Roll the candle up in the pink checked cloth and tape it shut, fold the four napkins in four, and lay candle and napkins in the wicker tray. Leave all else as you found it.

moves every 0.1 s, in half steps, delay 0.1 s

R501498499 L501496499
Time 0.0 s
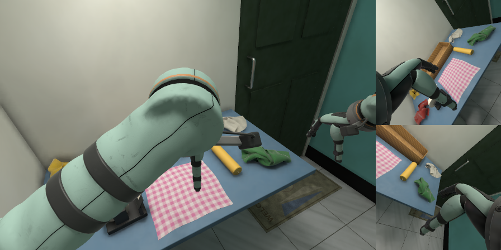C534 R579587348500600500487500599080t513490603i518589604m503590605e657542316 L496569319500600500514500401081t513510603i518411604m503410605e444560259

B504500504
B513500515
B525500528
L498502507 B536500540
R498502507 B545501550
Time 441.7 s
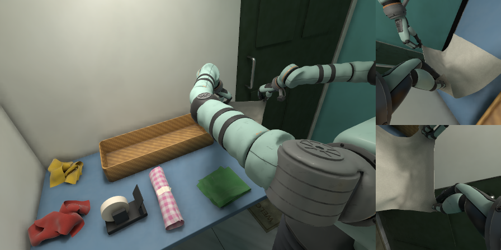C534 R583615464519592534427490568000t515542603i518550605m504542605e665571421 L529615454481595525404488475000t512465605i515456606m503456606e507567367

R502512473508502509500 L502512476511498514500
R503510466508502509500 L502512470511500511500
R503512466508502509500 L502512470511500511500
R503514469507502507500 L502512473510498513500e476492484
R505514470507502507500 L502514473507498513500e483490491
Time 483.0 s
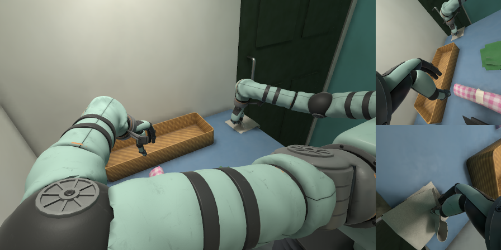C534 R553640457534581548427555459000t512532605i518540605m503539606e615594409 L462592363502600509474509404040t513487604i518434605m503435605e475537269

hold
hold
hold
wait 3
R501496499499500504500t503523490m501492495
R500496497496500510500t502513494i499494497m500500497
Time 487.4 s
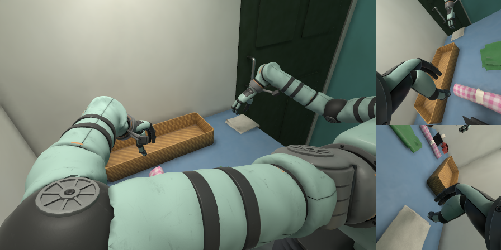C534 R552617448488597519407496464029t513520604i518561605m503561605e632602411 L462591363502600509474509404040t513487604i518434605m503435605e475537269

R526446469486508500500
R527450471486508500500
R529454472486508500500
R529458472484508498500
R527458474483510500500
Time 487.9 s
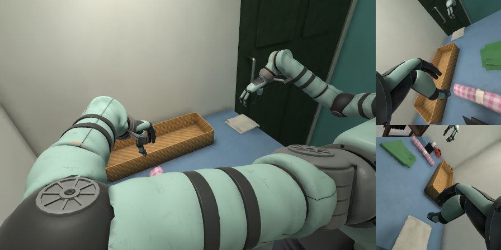C534 R558603440489599509404492473030t513518604i518560605m503560605e639598414 L462592363502600509474509404040t513487604i518434605m503435605e475537269

R529460475483512500500e520488509
R529464475480512500500
R529466475480510500500
R530466476480510500500
R531468478479512501500
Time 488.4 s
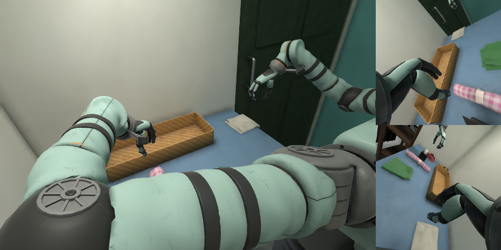C534 R566593432490599494402489485030t513518604i518560605m503560605e647594417 L462591363502600509474509404040t513487604i518434605m503435605e475537269

R530472479479514501500
R529478481479512501500
R523484486482508501500
R517488489487506501500
R510492493493504501500
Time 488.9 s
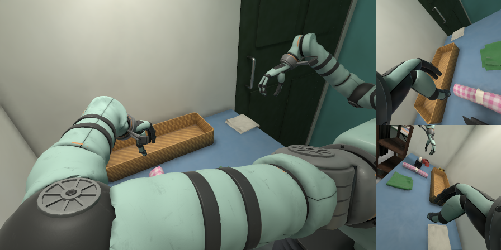C534 R573587427488596477401487498030t513518604i518560605m503560605e655591417 L462591363502600509474509404040t513487604i518434605m503435605e475537269

hold
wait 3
R503498500
hold
hold
B500501500
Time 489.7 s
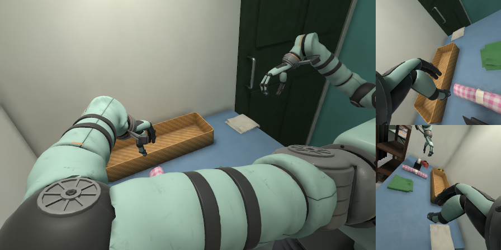C534 R574586426487596474401486500030t513518604i518560605m503560605e657591417 L462591363502600509474509404040t513487604i518434605m503435605e475537269

B499508500
B497522500
R494496494 B496536501
B495546501
L489504491500500497500 B493553501
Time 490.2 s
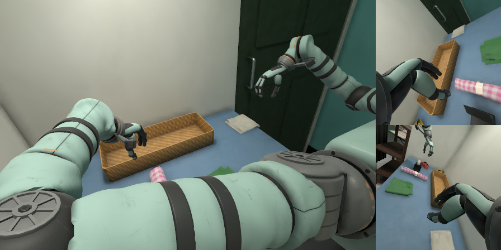C534 R565587420486595474401486500030t513518604i518560605m503560605e648591413 L453591357501600508474508404040t513487604i518434605m503435605e467537264

B493555502
B494551502
B495543501
B496531500
L510492504 B498516500
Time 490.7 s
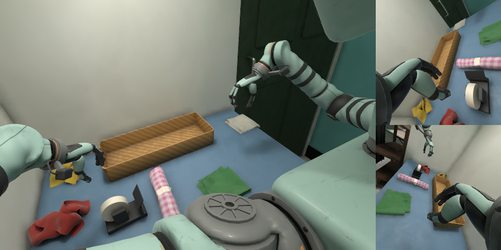C534 R539586405487596474401487500030t513518604i518560605m503560605e624592398 L428592341503600508475509404040t513487604i518434605m503435605e443537249

hold
hold
hold
hold
hold
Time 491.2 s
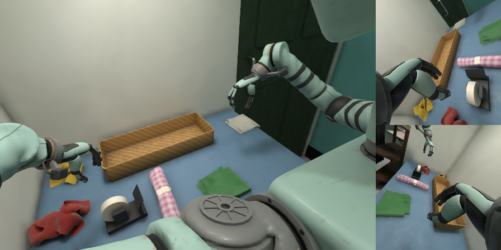C534 R539587405487596474401486500030t513518604i518560605m503560605e621592396 L428591341502600508475508404040t513487604i518434605m503435605e440537247

hold
hold
hold
L496500504t500497500i500503500m500504500
L484508507t500496500i500502500m500502500
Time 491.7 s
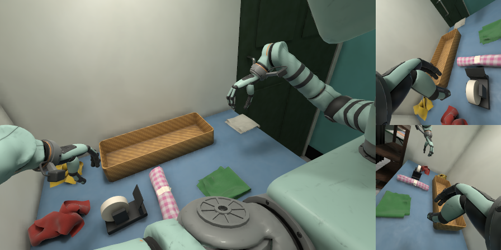C534 R538586404487596474401486500030t513518604i518560605m503560605e621591396 L427591341502600508475509404040t513487604i518434605m503435605e440537246

L476516510499500501500t501490499i500506499m500503499
L469520514t500499500i500501500m500501500
L464524515499498501500t500493499i500505499m500504499
L466526514496498501500t499502500i500500501m500501500
L469528514
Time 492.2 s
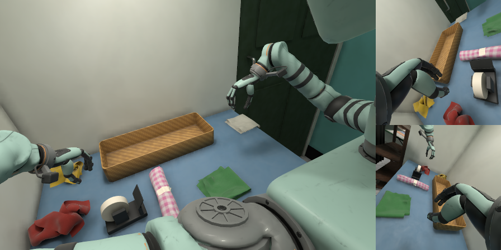C534 R538586404487596474401486500030t513518604i518560605m503560605e621591396 L418598344502600507475507403028t513480604i517440605m503439605e436540252

L469528514
L470528512497500503500t500502501
L472530511
L474532511
L476534510499498501500
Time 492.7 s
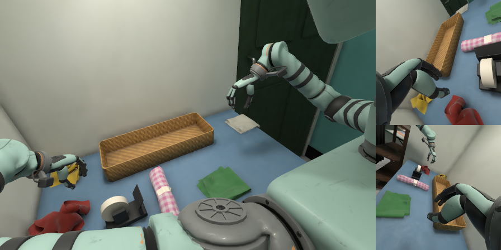C534 R538586404487596474401486500030t513518604i518560605m503560605e621591396 L409607348502600504475504403032t512483605i517439606m503439605e432545261

L477534508497498503500
L479534507
L479536507
L482538507499500501500
L483540505497500503500
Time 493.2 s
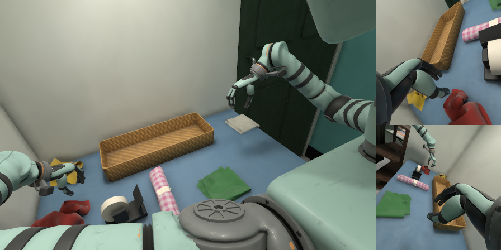C534 R538586404487596474401486500030t513518604i518560605m503560605e621591396 L402618351501600502476503403032t513483605i517439606m503439605e430551268

L484540507
L486540505499500501500
L487538504499500501500
L491530503e500534514
L496520501499500501500e500530511
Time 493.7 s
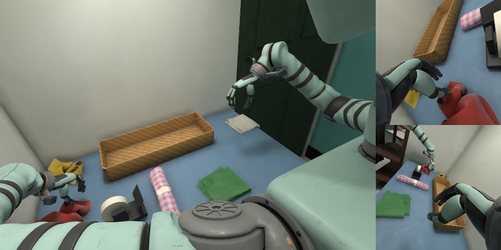C534 R538586404487596474401486500030t513518604i518560605m503560605e621591396 L397630352501600500475501403032t513483605i517439606m503439605e429559274

L499508499
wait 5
L501496499
hold
hold
L503498500500502500500t500498500i500502500m500502501
L503502500501506501500t500495499i500504499m500501500
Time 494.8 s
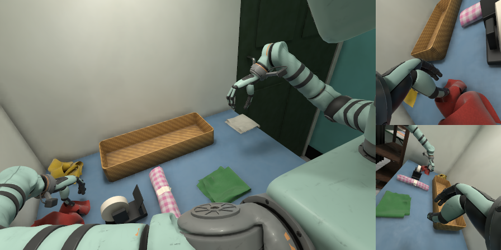C534 R538586404487596474401486500030t513518604i518560605m503560605e621591396 L396633352500600500475500403032t513483605i517439606m503439605e429563275

L500508500501510501500t500498500i500502500m500502500
L501512501500512500500e503530514
L501512501500510500500e501532516
L500514500499508501500e503526517
L503514500499506501500e503524514
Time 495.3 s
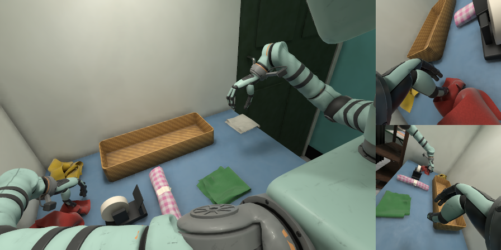C534 R538587404487596474401486500030t513518604i518560605m503560605e621592396 L396636353500600500467500406027t513481605i517441606m503441605e429568278

L504514499500504500500
L501514499
L503514500
L503514500e504522507
L501512499e504524507
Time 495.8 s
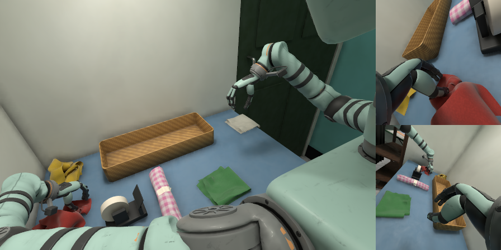C534 R538586404487596474401486500030t513518604i518560605m503560605e621591396 L396641353500600500464500407027t513481605i517441606m503441605e429573280

L503508497e503518506
L504504499e503514506
L504502499
hold
hold
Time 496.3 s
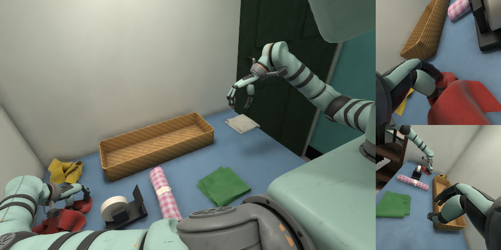C534 R538586404487596474401486500030t513518604i518560605m503560605e621591396 L396643353500600500464500407027t512481605i517441606m503441605e430576280

hold
L501502499t502500499
Lt501495500i500507500m500505500
hold
Lt501496500i500507499m500505500
Lt500495500i500507499m500505500
Lt501495500i500506500m500505500
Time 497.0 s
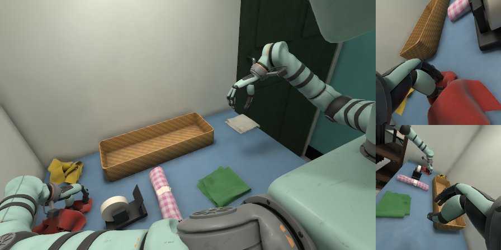C534 R538586404487596474401486500030t513518604i518560605m503560605e621591396 L395643353500600499464499407020t512479605i517447606m503446605e430576280

Lm500505500
Lt501494500i500505500m500505500
Lt500494500i500506500m500505500
Lt500493499i500506499m500505500
Lt500498500i500507499m500505500
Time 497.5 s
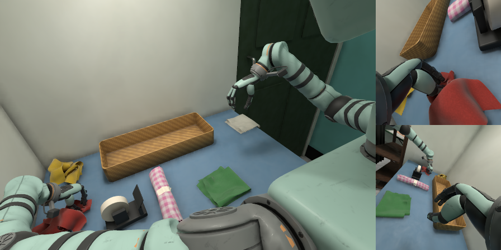C534 R538586404487596474401486500030t513518604i518560605m503560605e621591396 L395643353500600499464499407009t512475605i518454606m503452605e430576280

Lt501499499i500506498m500506500
Lm500506499
Lt501496499i500502499
Lt501488497i500503499m500502498
Lt502481494i499507496m500503497
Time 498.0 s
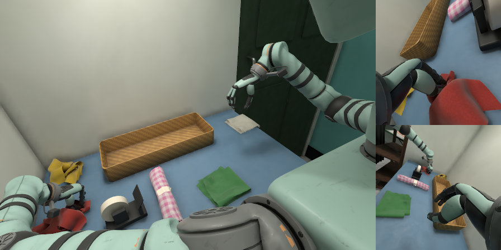C534 R538586404487596474401486500030t513518604i518560605m503560605e621591396 L396643353500600500464499407001t512475605i517463604m503459605e430576280

Lt503476491i498511494m501505496
Li498511494m501505497
hold
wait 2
L503496500
L503490500
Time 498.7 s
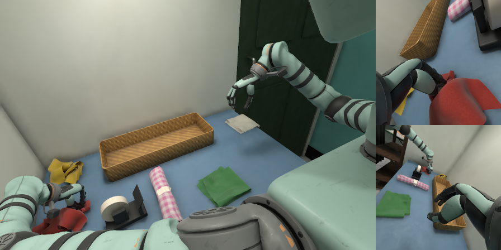C534 R538586404487596474401486500030t513518604i518560605m503560605e621591396 L396643353500600500464500407000t513472604i518461604m504459604e430576280

L506484500e500502497
L506476500e500500494
L506472497
L506470500
L506472500
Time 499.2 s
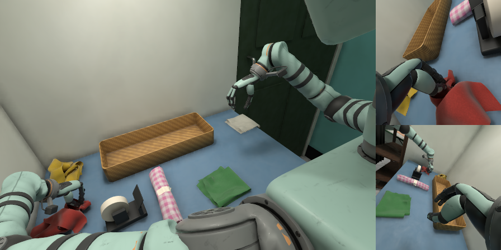C534 R538586404487596474401486500030t513518604i518560605m503560605e621592396 L396639353500600500464500407000t513472604i518461604m504459604e429575278

L506472500
L504472499
L503474500
L504480501
L504484499
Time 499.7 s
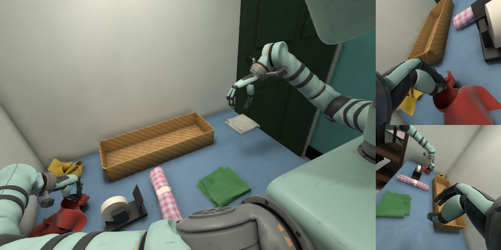C534 R538586404487596474401486500030t513518604i518560605m503560605e621592396 L396632353500600500464500407000t513472604i518461604m504459604e429571277

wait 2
L503496500
hold
L504494499
L504488499
L503478497
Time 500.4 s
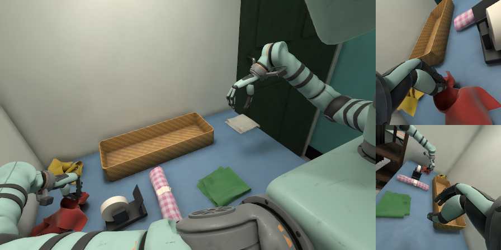C534 R538586404487596474401486500030t513518604i518560605m503560605e621592396 L397631353500600500464500407000t513472604i518461604m504459604e429570276

L503468497
L504460499
L504454499
L504452499
L506452497
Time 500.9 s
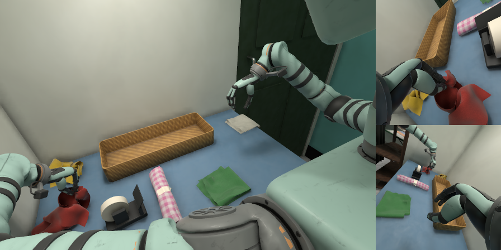C534 R538586404487596474401486500030t513518604i518560605m503560605e621592396 L397623353500600500464500407000t513472604i518461604m504459604e429566275

L506454497
L507454499
L507452499
L506452500
L504452499
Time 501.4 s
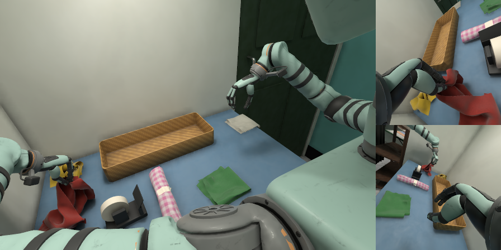C534 R538586404487596474401486500030t513518604i518560605m503560605e621592396 L398610353500600500464500407000t513472604i518461604m504459604e429561273

L507454499
L508452500
L509452497
L509452497500502500500e503480503
L508454500
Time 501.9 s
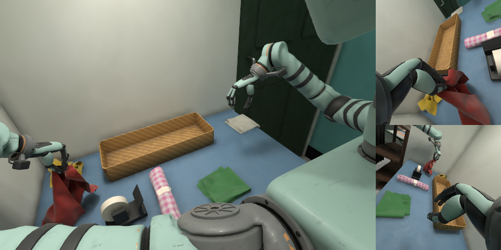C534 R538586404487596474401486500030t513518604i518560605m503560605e621592396 L399598353500600500464500407000t513472604i518461604m504459604e429556272

L508454500500502500500
L510454499500502500500
L510454499500502500500
L511454500500502500500
L510458502500502500500
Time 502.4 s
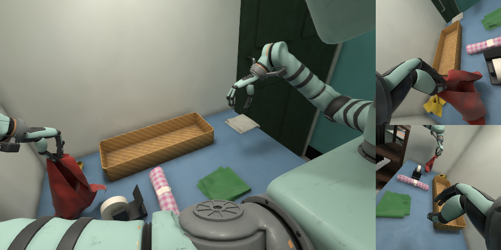C534 R538586404487596474401486500030t513518604i518560605m503560605e621592396 L401586353500600500462500407000t513472604i518461604m504459604e430551273

L508466500500502500500
L507474499
hold
L504492499
hold
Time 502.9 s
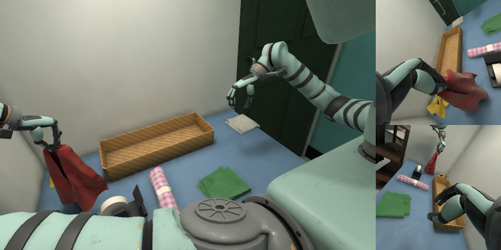C534 R538586404487596474401486500030t513518604i518560605m503560605e621592396 L402579354500600500461500408000t513472604i518461604m504459604e430550274

hold
hold
hold
hold
hold
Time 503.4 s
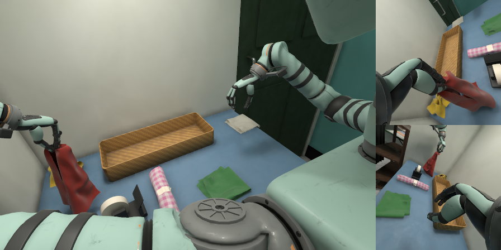C534 R538586404487596474401486500030t513518604i518560605m503560605e621592396 L402579354500600500461500408000t513472604i518461604m504459604e430549274

hold
hold
hold
hold
hold
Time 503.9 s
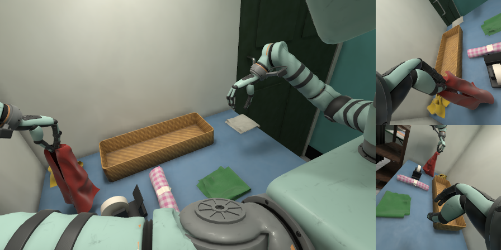C534 R538586404487596474401486500030t513518604i518560605m503560605e621592396 L402579354500600500461500408000t513472604i518461604m504459604e430549274

hold
hold
hold
hold
hold
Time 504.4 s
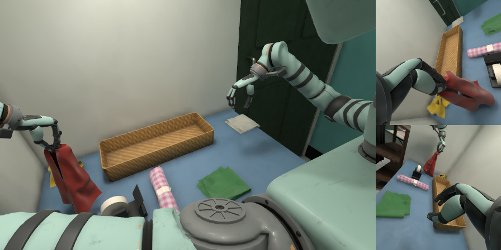C534 R538586404487596474401486500030t513518604i518560605m503560605e621592396 L402579354500600500461500408000t513472604i518461604m504459604e430549274

hold
hold
hold
hold
hold
